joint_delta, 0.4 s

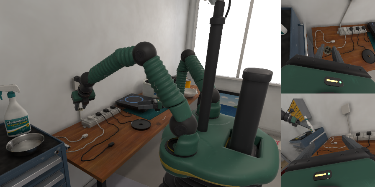R joints 39 46 15 143 117 79 -3, 490 -135 255, 80 60 -8, 58 -80 -16, 110. L joints 12 26 3 96 41 28 117, 662 214 319, 60 -23 -77, -37 -93 -1, 32. Torso joints 643. Base. Camera -156 838 748, 52 -79 -33, -83 -55 2

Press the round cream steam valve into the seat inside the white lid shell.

L500505513493501515480468
